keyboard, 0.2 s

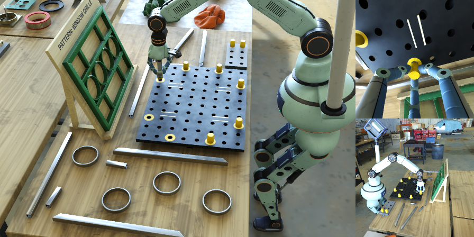R -85 1019 1442, -1 100 1, -83 0 -56, 18, tips 0 -17 145, 14 8 145, -15 8 145. Base. Camera 1098, 0 67 75, 100 1 0

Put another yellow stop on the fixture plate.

> f5 z3
